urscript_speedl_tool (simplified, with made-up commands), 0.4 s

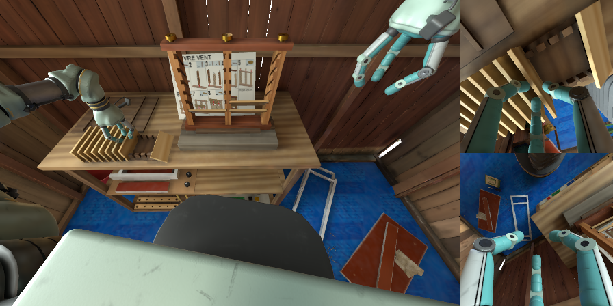R 331 175 337, 1 100 0, -44 1 90, 49, tips 0 -33 147, 28 16 147, -28 16 147. L -447 476 453, 0 100 0, 100 0 3, 26, tips 0 20 146, 18 -11 147, -18 -11 147. Base. Camera 561, 0 80 61, 100 0 0

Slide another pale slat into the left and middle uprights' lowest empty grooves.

right: speedl(in_tool([0.000, 0.000, 0.000, 0.00, 0.00, 0.00]), a=5)
right: rq_move(168)
right: set_thumb([0.000, 0.000, 0.000])
right: set_index([0.000, 0.000, 0.000])
right: set_middle([0.000, 0.000, 0.000])
left: speedl(in_tool([0.001, 0.001, 0.016, 0.00, 0.00, 0.00]), a=5)
left: rq_move(209)
left: set_thumb([0.000, 0.000, 0.000])
left: set_index([0.000, 0.000, 0.000])
left: set_middle([0.000, 0.000, 0.000])
set_base([0.000, 0.000, 0.000])
